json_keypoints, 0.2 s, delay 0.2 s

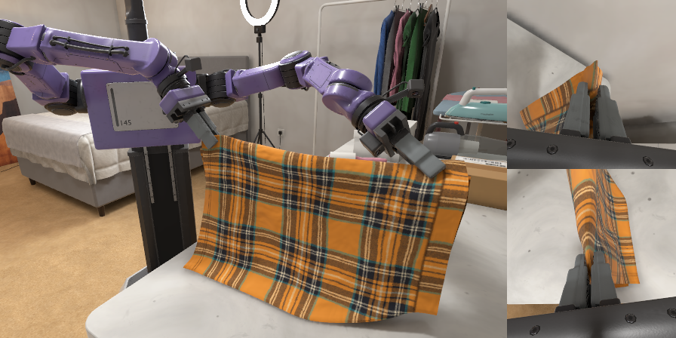R 511 190 271, 39 52 -76, 78 -62 -2, 8. L 770 512 268, 82 32 -47, 56 -60 57, 12. Camera 1180 163 444, -93 16 -34, 18 98 -2
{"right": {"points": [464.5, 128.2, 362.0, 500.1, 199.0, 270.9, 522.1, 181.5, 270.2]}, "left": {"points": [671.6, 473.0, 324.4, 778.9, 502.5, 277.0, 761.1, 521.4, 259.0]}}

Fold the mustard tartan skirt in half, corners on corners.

{"right": {"points": [441.5, 147.5, 327.4, 473.2, 221.7, 237.7, 492.9, 206.3, 235.5]}, "left": {"points": [648.0, 496.0, 291.6, 752.9, 528.3, 241.4, 737.8, 543.9, 226.6]}}
